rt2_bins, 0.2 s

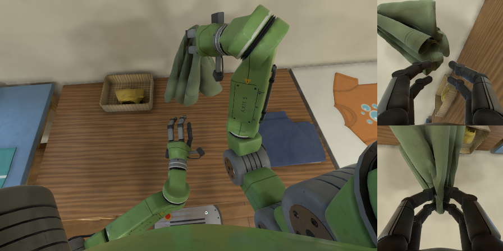R 544 -70 460, 77 28 -57, -24 96 14, 1, tips 18 -9 147, 18 7 146, -18 7 146, -18 -10 148. L 426 -10 203, 99 -15 -3, -9 -35 -93, 32, tips 18 24 147, 18 -24 146, -18 -24 146, -18 24 147. Base. Head -5 62. Camera 96 -5 803, 47 -4 -88, -9 -100 0

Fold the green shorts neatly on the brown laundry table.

0 128 128 128 128 128 128 255 128 128 128 128 128 128 128 128 128 128 128 128 131 128 130 152 119 128 190 128 128 128 128 128 128 128 128 128 128 128 128 128 128 128 128 128
